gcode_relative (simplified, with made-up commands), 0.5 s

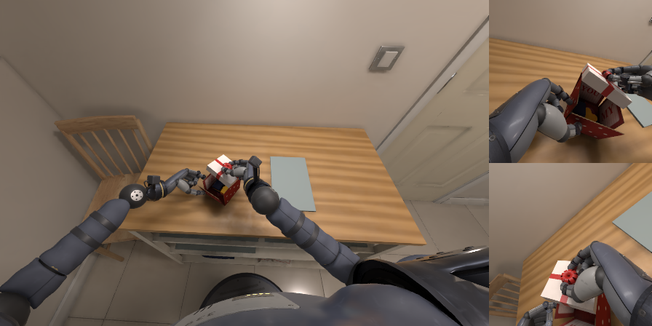R 512 -35 131, 59 74 -34, 68 -67 -28, 15, tips 14 26 124, 15 68 125, 7 44 69, -10 41 61, -22 40 55. L 493 66 64, -20 -79 -58, -97 25 0, 23, tips 15 -20 124, 15 -73 125, 6 -43 71, -10 -41 63, -22 -40 57. Base. Head -12 52. Camera 124 -15 637, 61 -12 -78, -20 -98 0

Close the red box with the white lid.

T1 G91 G1 X3.0 Y13.5 Z-8.9 A-8.9 B8.2 C2.8 S0.3
T2 G91 G1 X0.4 Y-2.6 Z1.3 A0.0 B0.0 C1.1 S23.9
T2 M100 (index) -0.1 -1.3 0.0
T2 M100 (ring) 0.1 0.1 1.1
T2 M100 (little) 0.7 -0.1 1.2
